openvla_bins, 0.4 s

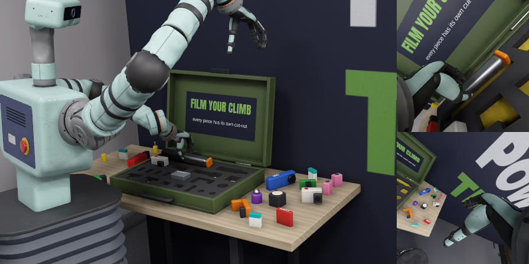R 117 -211 1564, 7 96 29, 79 -22 57, 81, tips 13 -10 103, 18 89 104, 3 90 105. L -42 79 2208, 17 87 45, -57 46 -68, 23, tips 12 -21 104, 17 -57 105, 3 -57 105. Base. Camera 780, -6 -96 -29

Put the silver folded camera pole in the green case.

128 128 128 128 128 128 255 128 128 128 128 128 128 128 128 128 128 132 129 126 130 123 28 128 128 128 128 128 128 128 128 128 128 128 128
